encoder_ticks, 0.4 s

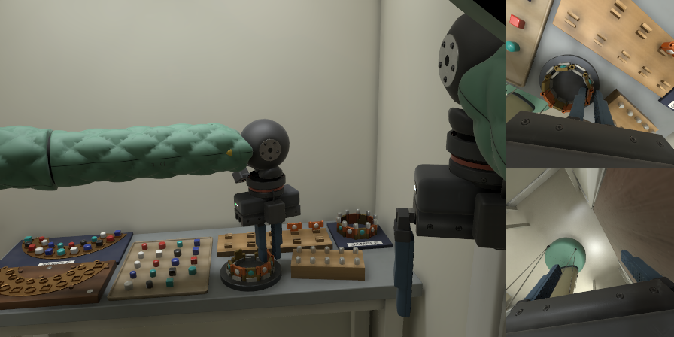R joints -26 26 15 141 33 -115 12, 354 -412 1018, 0 0 -100, 0 -100 0, 110. L joints 44 9 -72 78 -136 88 98, 715 -139 856, 0 0 -100, 58 -81 0, 16. Torso joints 944. Base. Camera -13 -324 1256, 92 26 -30, 26 -96 -6
1748,2346,2221,3654,2426,742,2189,110,2549,2151,1234,2935,501,3045,3160,16,944,0,0,2048

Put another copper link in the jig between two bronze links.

1748,2345,2221,3654,2426,742,2189,110,2551,2152,1235,2940,503,3049,3161,16,944,0,0,2048
